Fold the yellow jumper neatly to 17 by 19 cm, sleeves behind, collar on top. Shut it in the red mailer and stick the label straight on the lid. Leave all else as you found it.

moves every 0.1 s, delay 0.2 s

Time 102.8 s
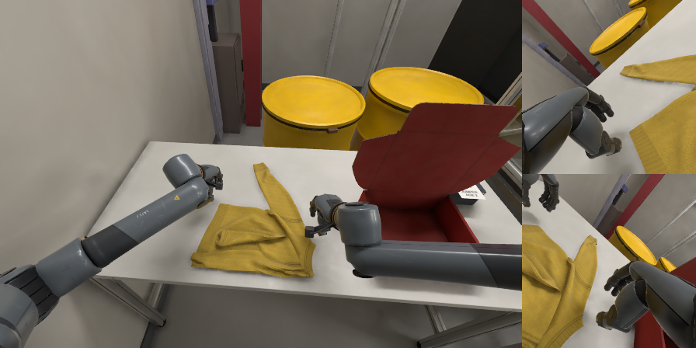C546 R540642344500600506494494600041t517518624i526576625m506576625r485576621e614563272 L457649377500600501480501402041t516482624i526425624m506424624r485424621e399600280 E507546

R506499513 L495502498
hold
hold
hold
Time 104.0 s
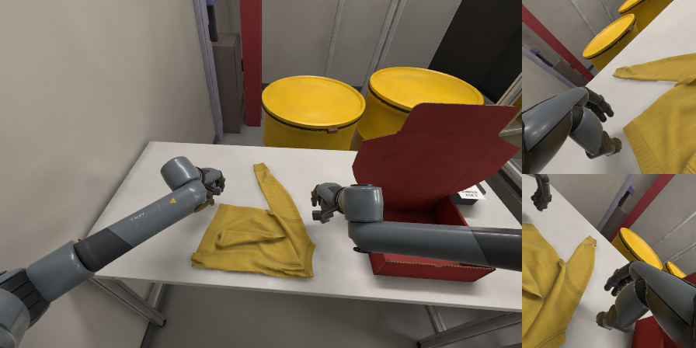C546 R542642352499600504486495599041t517518624i526576625m506576625r485576621e613562274 L462647372500600500473500404041t516482624i526425624m506424624r485424621e398600278 E507546

R497502508499493499500 L524495483499504500500
R496502508499493499500t500501500 L525495482500504500500
R495501508500493500500 L526496482500505500500
R497503508499493500500 L525497482500505500500e505503503
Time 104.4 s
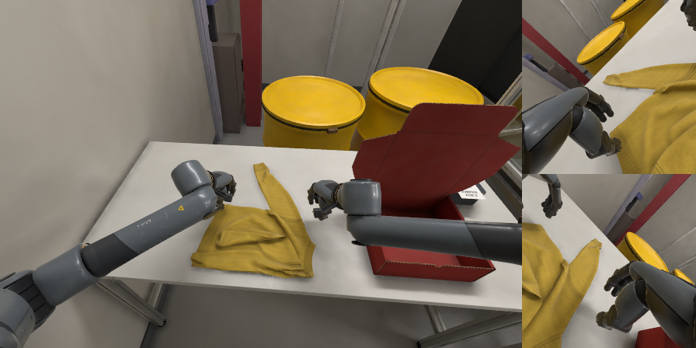C546 R540643355500600503477497597040t517518624i526575625m506575625r485575621e611561277 L472645365500600500468500405041t516482624i526425624m506424624r485424621e400602278 E507546

R496503509499493500500 L526498482500504500500
R496502510500493500500i500499500 L525499482500504500500
R496502509500493500500 L525500482500504500500
R496502509499493500500t500501500m500499500r500499500 L523501482500504500500
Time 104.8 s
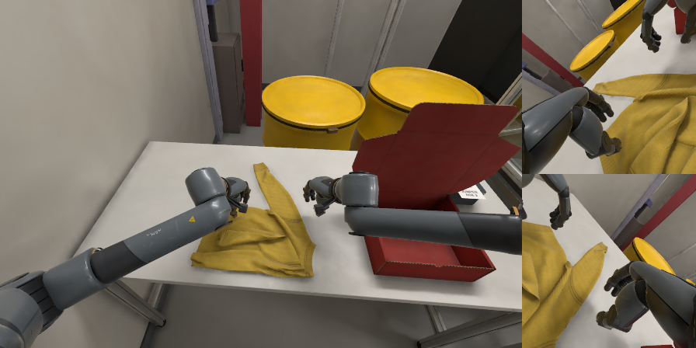C546 R538644359499600502466498594039t517519624i526575625m506575625r485575621e609560280 L483644357500600500461500408041t516482624i526425624m506424624r485424621e403604279 E507546

R496502509499492500500 L522502483
R496502508499493500500 L521503483500502500500
R496502508500493499500 L520505484500502500500
R496501508500493499500 L519506486499502500500
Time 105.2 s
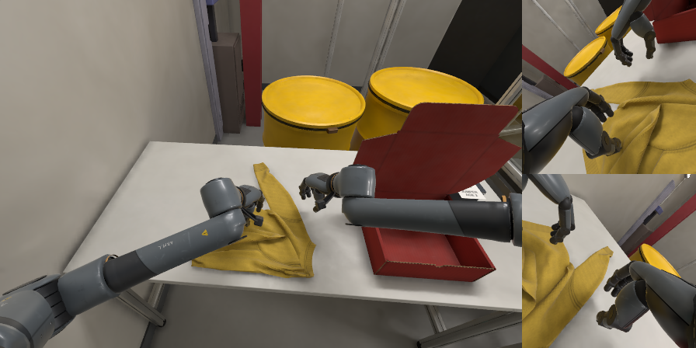C546 R537645363499600501456499590038t517519624i526574625m506574625r485574621e606558284 L493645349499600500458500409041t516482624i526425624m506424624r485424621e407607278 E507546

R497501507499494500500 L516507487500502500500
R497502507499495500500e491492510 L515507488500502500500
R497502506500495500500e493492507 L513507489
R497500505500496500500t500501500i500499500m500499500r500499500 L511505491500501500500
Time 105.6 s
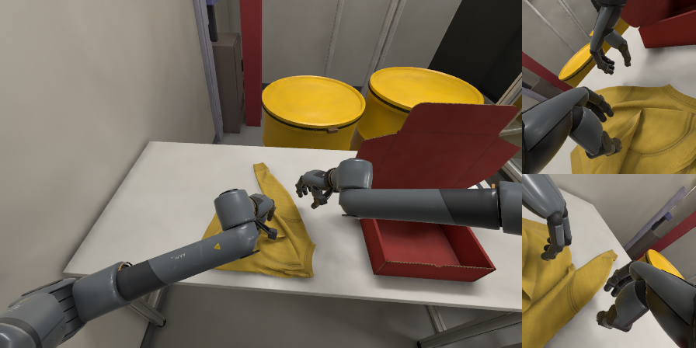C546 R535646366500600500448500585038t517519624i526574625m506574625r485574621e603555288 L500648343499600500455500411041t516482624i526425624m506424624r485424621e411610278 E507546

R498500504500497500500 L509505492
R499501503500498500500 L506504495500501499500
L503502498
hold
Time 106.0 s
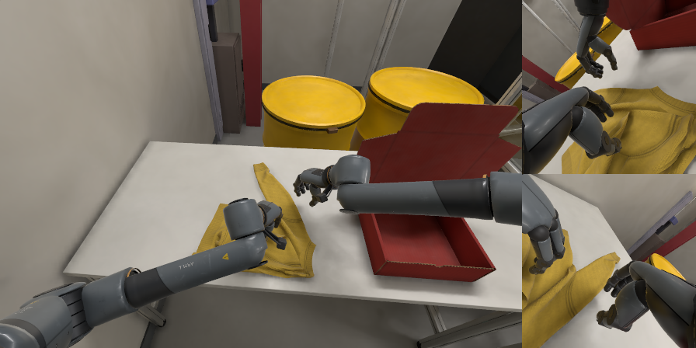C546 R535647368500600500444500583036t517520624i526573625m506573625r485573621e601554290 L504650340500600500454500411041t516482624i526425624m506424624r485424621e413612277 E507546

hold
hold
L502503500500498500500
L504505501500496500500
L506507501500495500500
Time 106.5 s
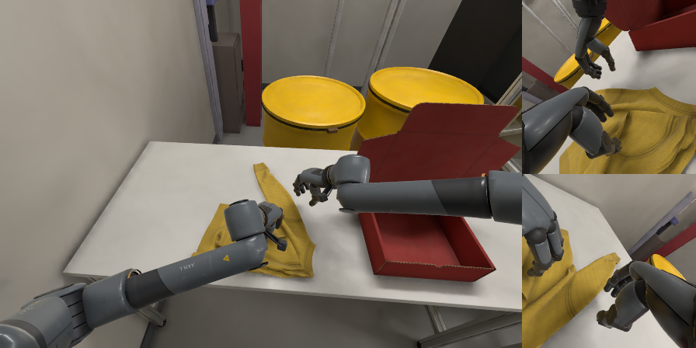C546 R535647368500600500444500583036t517520624i526573625m506573625r485573621e601554290 L505651340500600500454500411041t516482624i526425624m506424624r485424621e414612277 E507546

L508508502500494500500
L507510502500493501500
L506509502500493500500
L504509501500495500500
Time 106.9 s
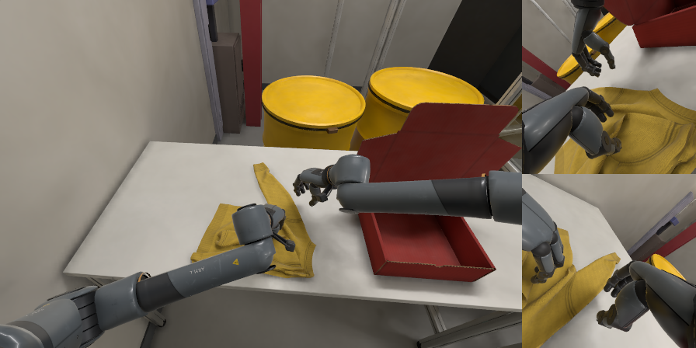C546 R535647368500600500444500583036t517520624i526573625m506573625r485573621e601554290 L508654341499600500462499407041t516482624i526425624m506424624r485424621e418615276 E507546

L502509501500497500500
L501507501500498500500
L501506500500498500500
L501505500
